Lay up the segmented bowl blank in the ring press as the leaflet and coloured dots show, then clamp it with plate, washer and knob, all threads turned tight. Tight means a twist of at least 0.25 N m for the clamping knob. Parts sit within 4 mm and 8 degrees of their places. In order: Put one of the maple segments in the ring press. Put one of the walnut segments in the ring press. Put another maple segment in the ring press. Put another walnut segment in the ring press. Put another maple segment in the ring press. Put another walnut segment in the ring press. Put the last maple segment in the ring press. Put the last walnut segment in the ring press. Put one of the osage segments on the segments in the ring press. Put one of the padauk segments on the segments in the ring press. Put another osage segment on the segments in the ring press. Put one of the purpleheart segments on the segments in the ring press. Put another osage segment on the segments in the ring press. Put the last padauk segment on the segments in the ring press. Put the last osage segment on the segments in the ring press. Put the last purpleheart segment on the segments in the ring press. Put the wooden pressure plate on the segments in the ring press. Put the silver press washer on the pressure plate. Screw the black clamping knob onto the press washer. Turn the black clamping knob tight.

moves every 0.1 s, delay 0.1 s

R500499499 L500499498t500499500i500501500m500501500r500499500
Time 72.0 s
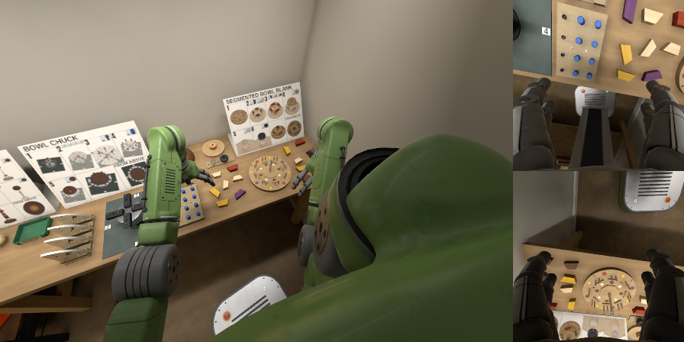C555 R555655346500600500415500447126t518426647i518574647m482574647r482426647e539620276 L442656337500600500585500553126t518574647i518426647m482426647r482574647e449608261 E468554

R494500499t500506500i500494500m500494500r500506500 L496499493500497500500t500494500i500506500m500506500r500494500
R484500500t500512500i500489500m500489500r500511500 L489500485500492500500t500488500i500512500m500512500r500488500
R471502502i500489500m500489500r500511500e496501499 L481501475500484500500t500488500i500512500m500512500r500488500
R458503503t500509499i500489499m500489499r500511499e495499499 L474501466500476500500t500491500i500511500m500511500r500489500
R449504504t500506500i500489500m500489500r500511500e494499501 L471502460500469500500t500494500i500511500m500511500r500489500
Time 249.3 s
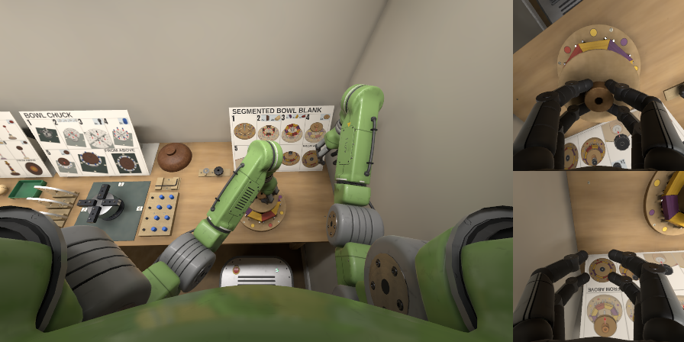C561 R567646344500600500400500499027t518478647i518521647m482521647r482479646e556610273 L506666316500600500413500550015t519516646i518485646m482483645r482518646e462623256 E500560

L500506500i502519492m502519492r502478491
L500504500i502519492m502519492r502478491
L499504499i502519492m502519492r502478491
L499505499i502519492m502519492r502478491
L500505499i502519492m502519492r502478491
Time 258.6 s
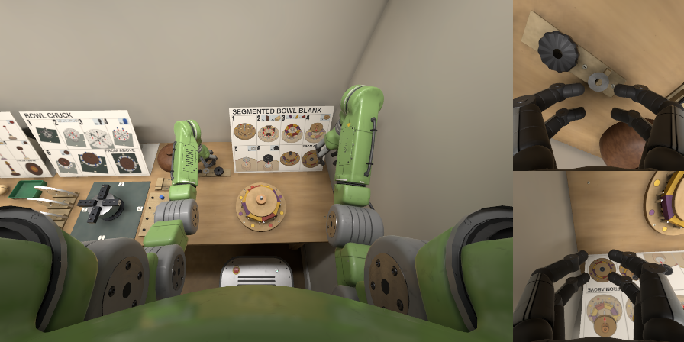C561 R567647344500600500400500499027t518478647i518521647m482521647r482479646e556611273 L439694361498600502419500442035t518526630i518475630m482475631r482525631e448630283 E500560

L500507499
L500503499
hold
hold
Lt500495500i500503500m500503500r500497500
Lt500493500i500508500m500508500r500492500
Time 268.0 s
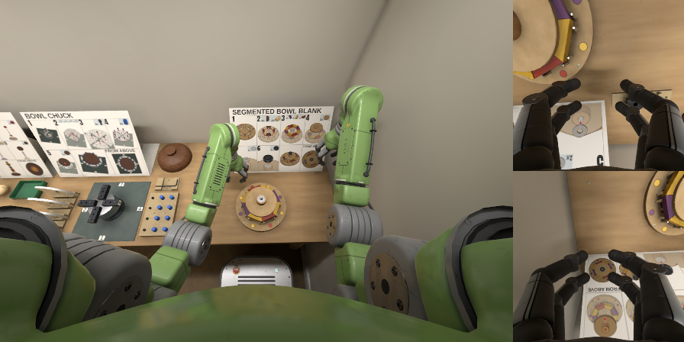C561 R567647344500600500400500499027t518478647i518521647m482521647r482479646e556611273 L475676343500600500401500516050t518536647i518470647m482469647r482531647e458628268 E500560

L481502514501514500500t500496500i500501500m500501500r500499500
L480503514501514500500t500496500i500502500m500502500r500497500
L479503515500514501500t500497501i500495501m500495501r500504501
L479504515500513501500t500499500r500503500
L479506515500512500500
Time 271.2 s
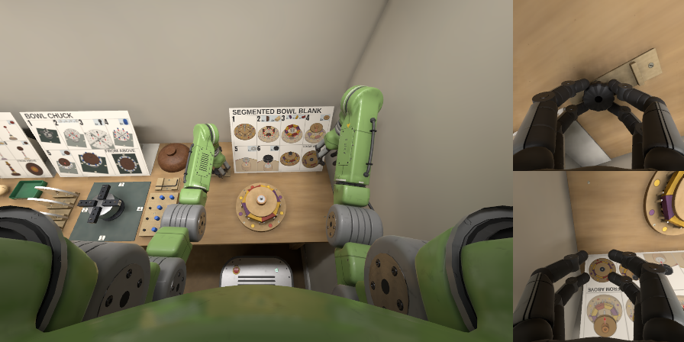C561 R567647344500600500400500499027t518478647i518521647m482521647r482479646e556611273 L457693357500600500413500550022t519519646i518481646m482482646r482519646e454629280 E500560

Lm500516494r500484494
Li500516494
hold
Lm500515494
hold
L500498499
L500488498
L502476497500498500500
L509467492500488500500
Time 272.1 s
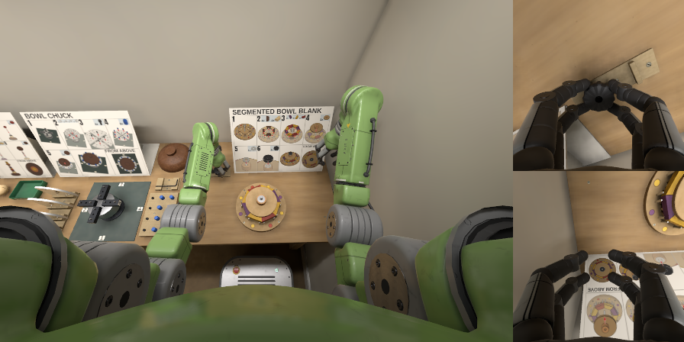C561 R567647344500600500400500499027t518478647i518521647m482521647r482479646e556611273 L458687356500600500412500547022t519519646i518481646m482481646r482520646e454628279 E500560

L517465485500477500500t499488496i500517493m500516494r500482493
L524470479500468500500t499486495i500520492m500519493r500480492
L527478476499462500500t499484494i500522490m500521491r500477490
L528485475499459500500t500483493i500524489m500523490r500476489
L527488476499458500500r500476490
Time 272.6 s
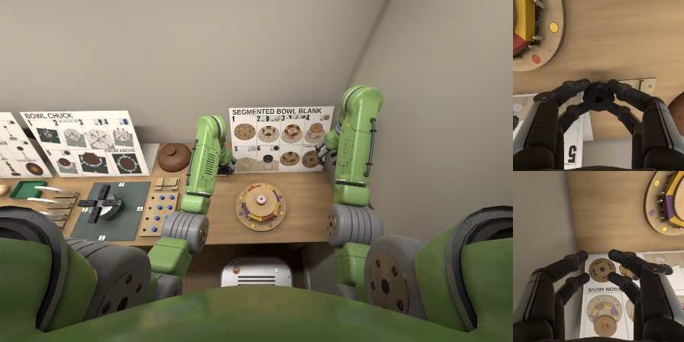C561 R567647344500600500400500499027t518478647i518521647m482521647r482479646e556611273 L471674346500600501401500485021t519519646i518481646m482482646r482519646e457628272 E500560

L526491477499458499500
L526491478500459499500
L525492477500459500500
L525491477499459500500
L525491478499459499500
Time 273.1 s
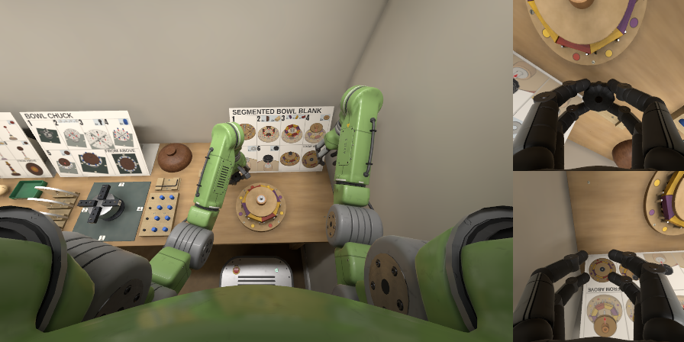C561 R567647344500600500400500499027t518478647i518521647m482521647r482479646e556611273 L483670335499600501433500426021t519519646i518481646m482482646r482519646e460631265 E500560

L526490477500459499500
L528490475500459500500
L529490474499460500500
L530490474499464499500
L528493475500471499500
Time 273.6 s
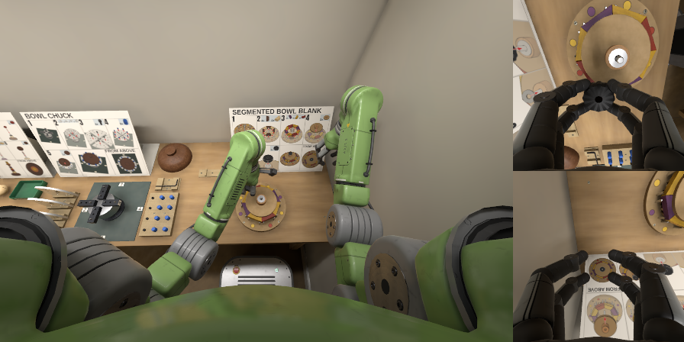C561 R567647344500600500400500499027t518478647i518521647m482521647r482479646e556611273 L498665323500600500499500400021t519519646i518481646m482482646r482519646e462630260 E500560

L523498479500482500500
L517502485500492500500
L509503492499497499500t499487495i501520492m501519493r501480493
L502501497t499490496i501516494m501515495r501484495
Li501516494m501515495r501484494
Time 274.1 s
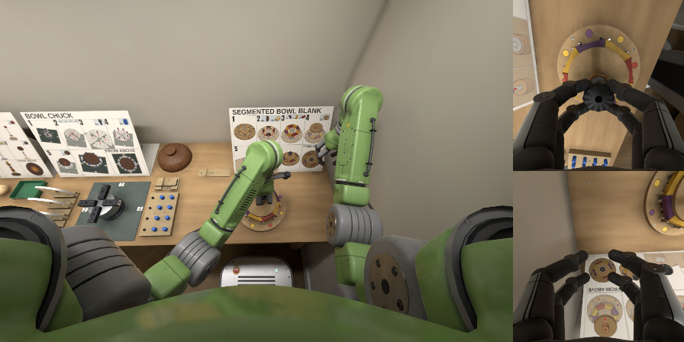C561 R567647344500600500400500499027t518478647i518521647m482521647r482479646e556611273 L506665316500600500517500401022t519519646i518481646m482481646r482519646e464630258 E500560

Lt499489496i501516494m501515494r501484494
Li501516494m501515494r501484494
L499501499
L499503499501501500500
L499505500
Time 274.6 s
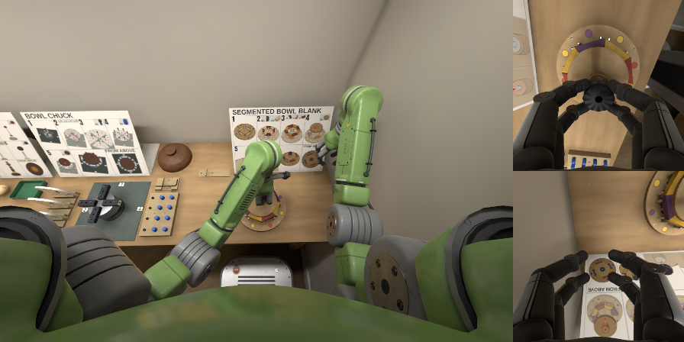C561 R567647344500600500400500499027t518478647i518521647m482521647r482479646e556611273 L506666316500600500516500401022t519519646i518481646m482481646r482520646e463631258 E500560

L499505500
L499505499
L500505499
L500505499
L499505499
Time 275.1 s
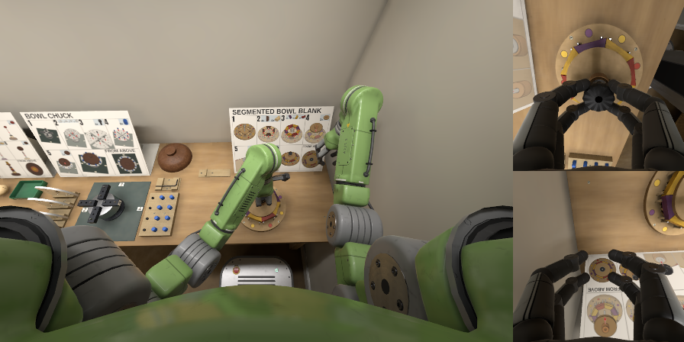C561 R567647344500600500400500499027t518478647i518521647m482521647r482479646e556611273 L506669316500600501516501401022t519519646i518481646m482481646r482520646e463634258 E500560

L499505499
L499506499
L499505499t500487495i501518492m501517493r501481492
L499499499t500485494i501521491m501520492r501478491
Li501521491m501520492r501479491
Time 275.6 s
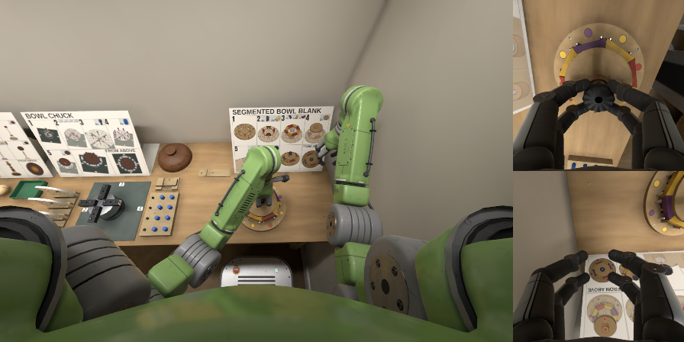C561 R567647345500600500400500499027t518478647i518521647m482521647r482479646e556611274 L506670316500600500515500401022t519519646i518481646m482481646r482519646e463635258 E500560

Li501522491m501520492r501479492
Li501521492m501520492r501479492
hold
hold
L499500499500523500500t499487495i501520492m501518493r501481493
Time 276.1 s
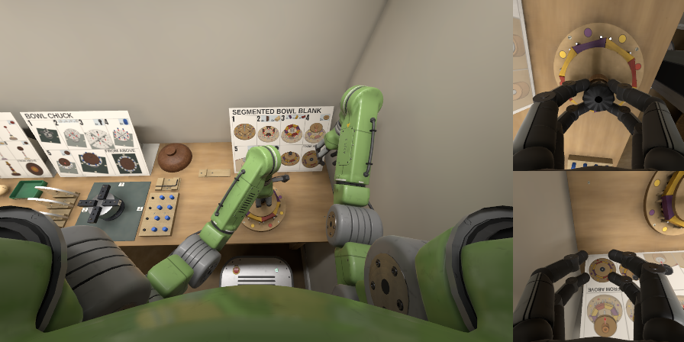C561 R567647344500600500400500499027t518478647i518521647m482521647r482479646e556611273 L506670316500600500512500401022t519519646i518481646m482481646r482519646e463635258 E500560

L499500499500546500500t499485494i501522491m501521492r501478491
L499500499500556500500t499484493i501524489m501523490r501476489
L499500499500556500500t499481492i501528487m501526488r501473488
L499499499500556500500t499479490i501531484m501530485r501470485
L499499499501557500500t499478489i501532483m501531484r501468484
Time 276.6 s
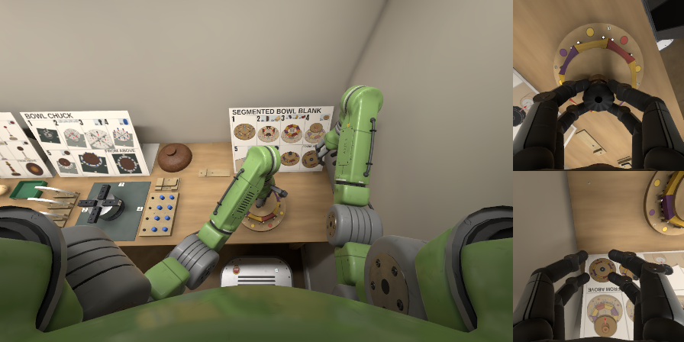C561 R567647344500600500400500499027t518478647i518521647m482521647r482479646e556611273 L506670316500600500423500437021t519518645i518481646m482482645r482518645e462631257 E500560

L499499499501557500500t499478490i501532483m501531484r501469484
L499499499500557501500i501532483m501531484r501469484
L499499500500556501500i501532483m501531484r501469484
L499499500500556500500
L499499499500557500500i501532484m501531485r501469485
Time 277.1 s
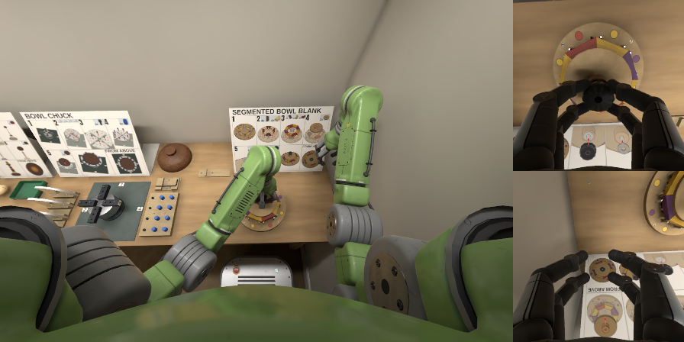C561 R567647344500600500400500499027t518478647i518521647m482521647r482479646e556611273 L506671316500600500406500535020t519518645i518481645m482482645r482518645e462627256 E500560

L499499499501557500500
L499499499501556500500
L499499499500556500500i501532483m501531484r501469484
L499499499500557500500i501532483m501531484r501469484
L499499499500557500500i501532483m501531484r501469484
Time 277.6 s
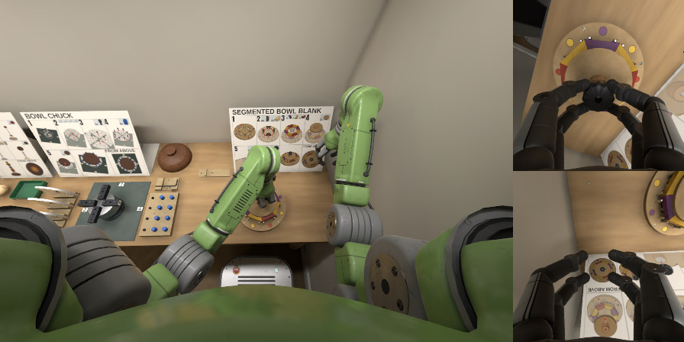C561 R567647344500600500400500499027t518478647i518521647m482521647r482479646e556611273 L506671316500600500472500596020t519518645i518481645m482482645r482518645e461622255 E500560

L499499499501557500500i501532483m501531484r501469484
L499499499501556500500i501532483m501531484r501469484
L499499499501556500500i501532483m501531484r501469484
L499499500500557500500t499479490i501532483m501531484r501469484
L499499500500557500500i501532483m501531484r501469484
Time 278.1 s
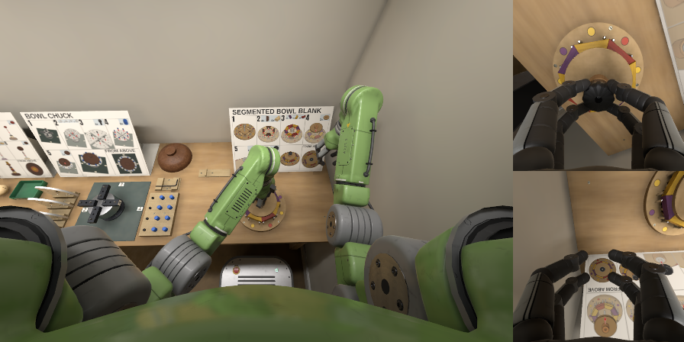C561 R567647344500600500400500499027t518478647i518521647m482521647r482479646e556611273 L506671316500600500576500565020t519518645i518482645m482482645r482518645e461618255 E500560

L499499499501557500500i501532483m501531484r501469484e500497500
L499499500501556500500i501532484m501531485r501469485e500503500
L499499500500556500500i501532484m501531485r501469485
L499499500500557500500i501532484m501531485r501469485
L499499500501557500500i501532484m501531484r501469484
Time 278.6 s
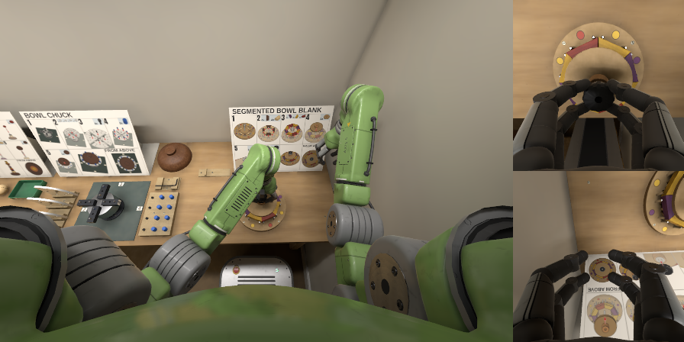C561 R567646345500600500400500499027t518478647i518521647m482521647r482479646e556611273 L506670316500600500598500478020t519518645i518482645m482482645r482518645e461615255 E500560

L499499499501556500500i501532484m501531484r501469484
L499499500500552500500i501532484m501531485r501469484
L499499500500534500500i501532483m501531484r501469484
Li502532484m502531485r502469484
Li502532484m502531485r502469484
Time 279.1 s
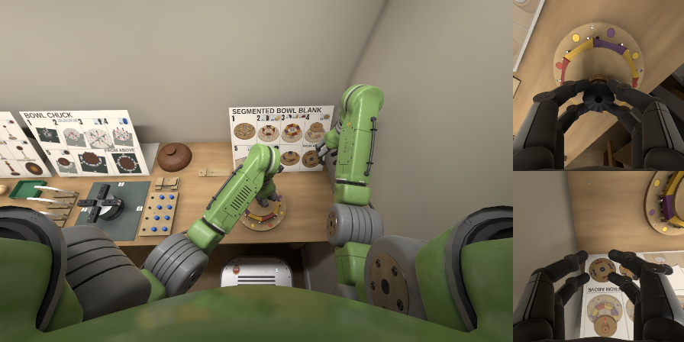C561 R567646345500600500400500499027t518478647i518521647m482521647r482479646e556611273 L506670316500600500559500420020t519518645i518482645m482482645r482518645e460612254 E500560

L499499499500500500500i502532484m502531485r502469484
Li502532484m502531485r502469484
Li502532484m502531485r502469484
Lt499484493i501525489m501524489r501476489
Lt500494498i500509497m500509497r500491497
Lt500501500i500499500m500499500r500501500
Lt500501500i500499500m500499500
Lt500501500i500499500m500499500r500501500
Lt500501500i500498500m500498500r500501500
Lt500503500i500497500m500497500r500503500
Li500497500m500497500
Lt499503500i500497500
Lt499501500m500498500r500502500
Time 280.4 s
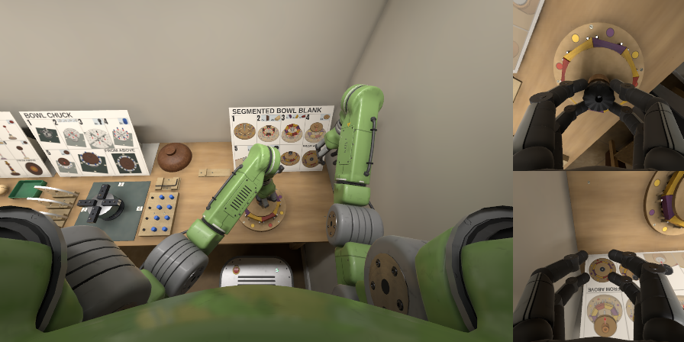C561 R567646344500600500400500499027t518478647i518521647m482521647r482479646e556611273 L506670316500600500560500420032t519524646i518476646m482477646r482524646e460612254 E500560

L500500499500496500500t500501500m500498500
L500500500500478500500t500501500i500498500m500498500r500502500
L499499499500458500500t500502501m500498501
L499499499500448500500i500499501r500501501
L500500499500446500500
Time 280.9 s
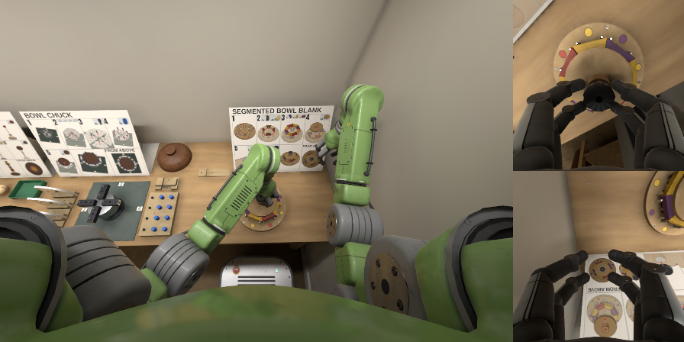C561 R567646344500600500400500499027t518478647i518521647m482521647r482479646e556611273 L506670316500600500595500468036t519526647i518474646m482474647r482526646e461615254 E500560

L500500499501445500500
L499500499500445500500
L499499499500446499500
L500499499500450500500
L500499499500468500500
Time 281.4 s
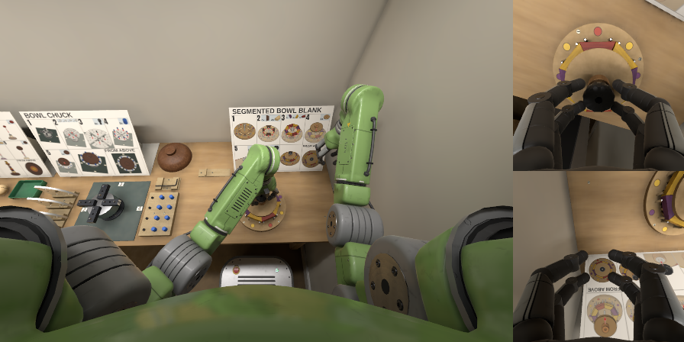C561 R567646344500600500400500499027t518478647i518521647m482521647r482479646e556611273 L506670316500600500581500558036t519526647i518474647m482474647r482526647e461620255 E500560

L500500499500487500500
L499500499
Lt500497500i500503500m500503500r500496500
Lt500495500i500506500m500506500r500494500
Lt500495500
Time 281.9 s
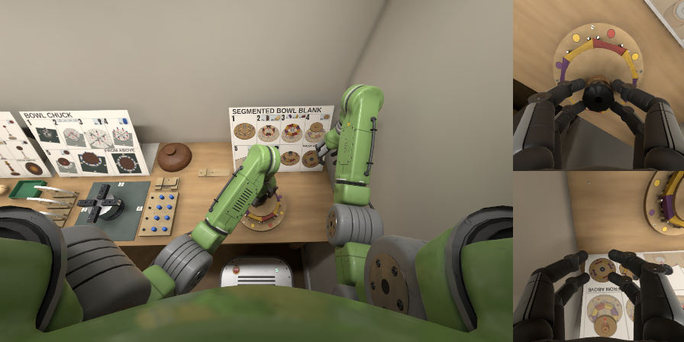C561 R567646344500600500400500499027t518478647i518521647m482521647r482479646e556611273 L506670316500600500578500562029t519523647i518477647m482477647r482523647e461621255 E500560

Lt500495500i500506500m500506500r500494500
Lt500495500i500505500m500501500r500499500
Lt500493498i500512496m500512496r500487496
Lt500486494i500522490m500523490r500477490
Lt500484492i500525488m500526488r500473488
L499499499500501500500t500485493m500524489r500475489
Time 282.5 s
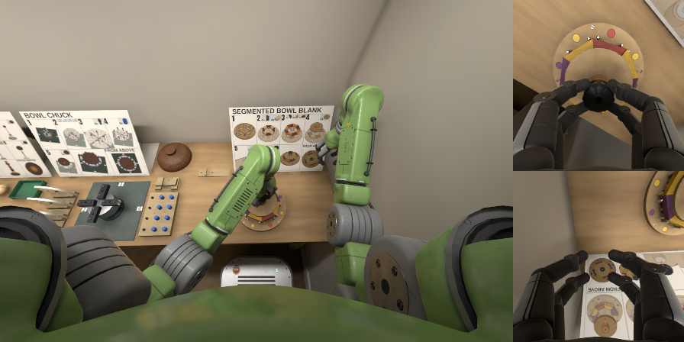C561 R567646344500600500400500499027t518478647i518521647m482521647r482479646e556611273 L506670316500600500578500562020t519518646i518482646m482481646r482520646e461621255 E500560

L499499499500503500500i500523490m500524490
L499498499500506500500r500475489
L499498499501508500500
L500499499501508500500
L499498499500508500500
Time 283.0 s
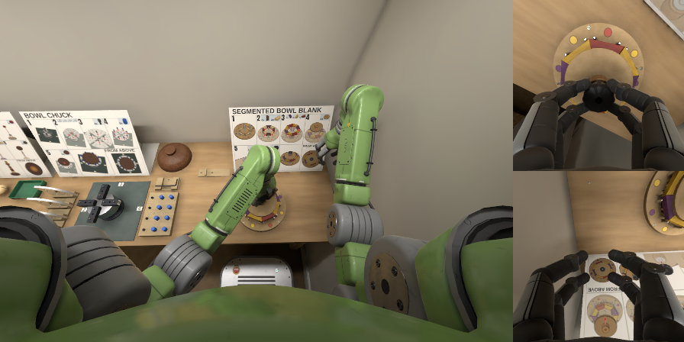C561 R567646344500600500400500499027t518478647i518521647m482521647r482479646e556611273 L506670316500600501584500554020t519518645i518482646m482481646r482520646e461620254 E500560

L499498499500508500500
L500499500500508500500
L500498499500508500500t499483493i500526488m500526488r500472487
L499498499500508500500t499484493i500525489m500525489r500473488
L499499499500508500500t499486494i500523490m500523490r500475489
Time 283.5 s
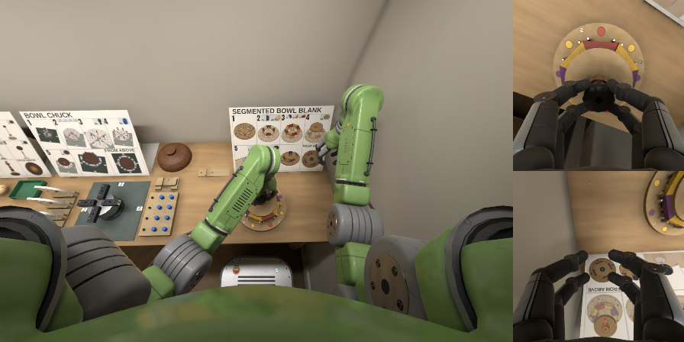C561 R567646344500600500400500499027t518478647i518521647m482521647r482479646e556611273 L506670316500600500591500541020t519518645i518482646m482481646r482519646e461620255 E500560

L499498499500508500500
L499498499500508500500
L499498499501508500500
L499498499501508500500
L499498499500508500500
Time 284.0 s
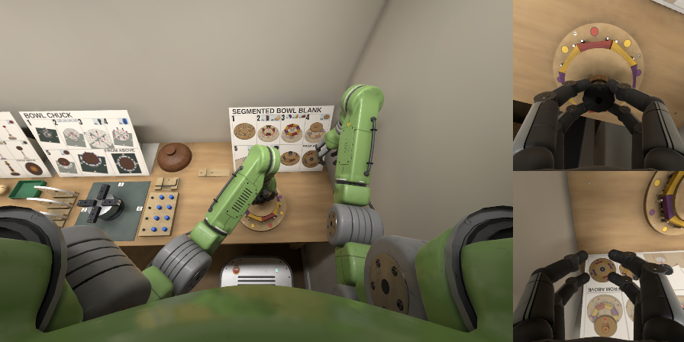C561 R567646344500600500400500499027t518478647i518521647m482521647r482479646e556611273 L506670316500600501597500525020t519518645i518482646m482481646r482520646e461619254 E500560

L499498499500507500500
L499498499500507500500
L499498499500508500500
L499498499500508500500
L499498499500508500500
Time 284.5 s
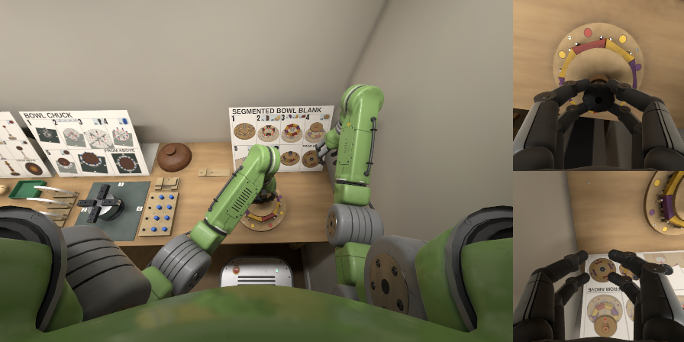C561 R567646344500600500400500499027t518478647i518521647m482521647r482479646e556611273 L506670316500600500599500512020t519518645i518482646m482481646r482520646e461618254 E500560

L499498499500508500500
L499498499501508500500
L499498499501508500500
L499498499500508500500t499484493i501524489m501525489r501473488
L499498499500508500500t499482492i501528487m501528487r501470486
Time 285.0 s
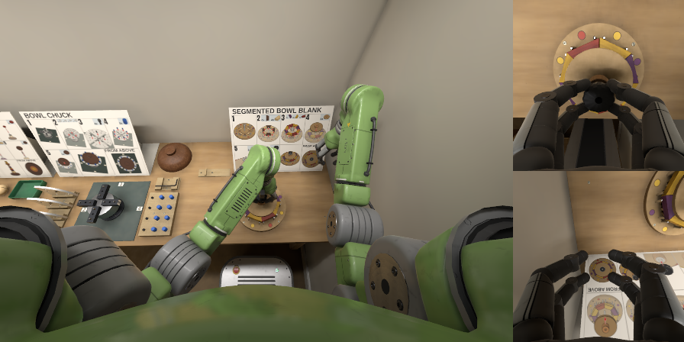C561 R567646344500600500400500499027t518478647i518521647m482521647r482479646e556611273 L506670316500600500600500498020t519518645i518482646m482481646r482520646e460618254 E500560

L499498499500508500500t499484493i501524489m501525489r501473488
L499498499500508500500t499486494i501523490m501523490r501475489
L499498499500508500500i501523490m501523491r501475489
L499498499500508500500i501523490m501523491r501475489
L499498499500508500500t499485494i501523490m501523491r501475489
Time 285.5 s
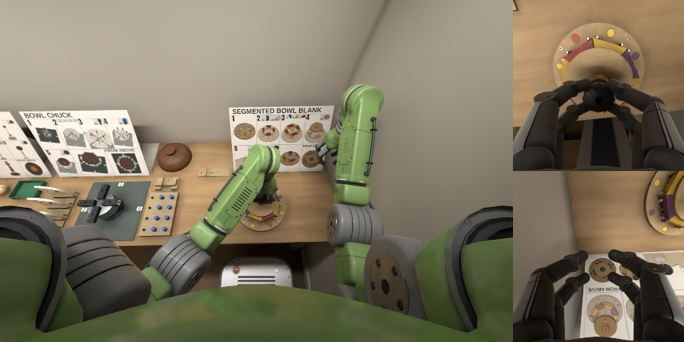C561 R567646344500600500400500499027t518478647i518521647m482521647r482479646e556611273 L506670316500600500599500484020t519518645i518482646m482481646r482520646e461617254 E500560

L499498499501508500500
L499498499501507500500
L499498499500508499500
L499498499500508499500
Re500499501 L499498499500508500500e501506501
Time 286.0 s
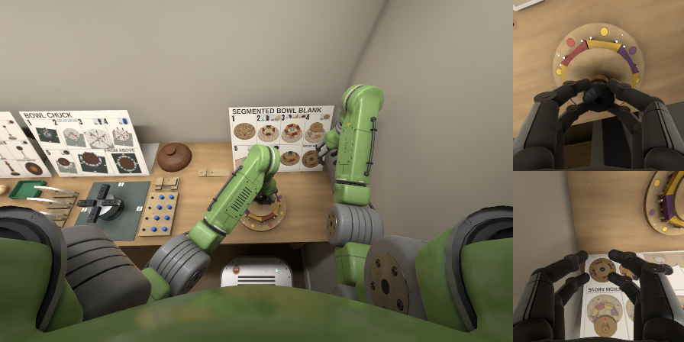C561 R567646344500600500400500499027t518478647i518521647m482521647r482479646e556611273 L506670316501600500595500470020t519518646i518482646m482481646r482520646e460616254 E500560

L499498499500508500500t499484493i501524489m501525489r501473488
L499498499500508500500t499485494i501523490m501523490r501475489
L499498499500507500500i501523490m501523490r501475489
L499498499501504500500i501523490m501523490r501475489
Li501523490m501523490r501475489
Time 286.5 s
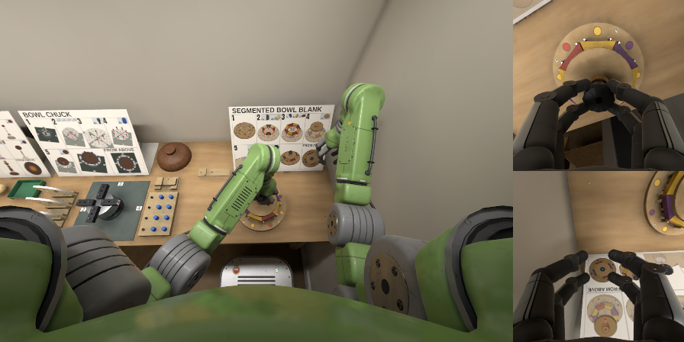C561 R567645344500600500400500499027t518478647i518521647m482521647r482479646e556609273 L506669316500600500591500458020t519518646i518482646m482481646r482520646e460617254 E500560

Lt499484493i501524489m501525489r501473488
Lt499481492i501527487m501528487r501470486
Lt499485493i501523490m501523490r501475489
Lt500495498i500508497m500508497r500491497
Lt500501500i500499500m500499500r500501500
L499498499500501500500t500501500i500499500m500499500r500501500
Lt500502500i500498500m500498500r500501500
Lt500502500i500498500m500498500r500501500
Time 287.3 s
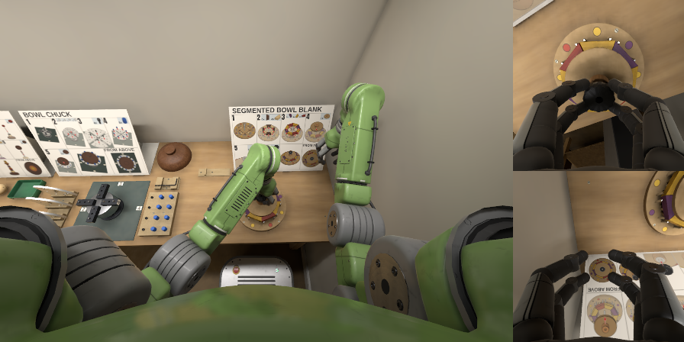C561 R567645344500600500400500499027t518478647i518521647m482521647r482479646e556609273 L506669316500600500591500458026t519521646i518480646m482479646r482523647e461617254 E500560

Lt500504500i500495500m500495500r500504500
Lt499505500i500494500m500494500r500504500
Lm500496500r500504499
Lr500502500
L500500499500496500500i500499500
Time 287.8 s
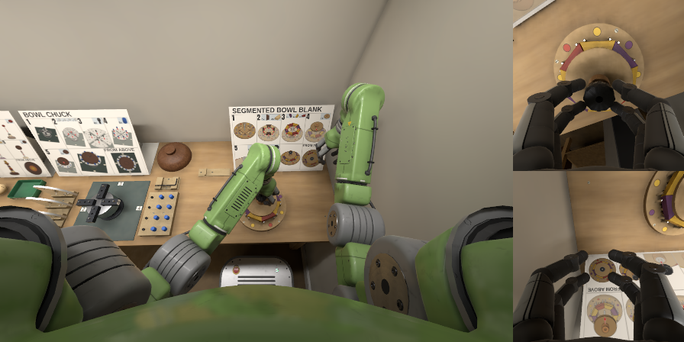C561 R567645344500600500400500499027t518478647i518521647m482521647r482479646e556609273 L506669316500600500591500458037t518526646i518474646m482474646r482527646e461617254 E500560

L500500499500478500500
L499500499500459500500r500499500
L499499499500449499500
L499500499500446500500
L500499499500446500500
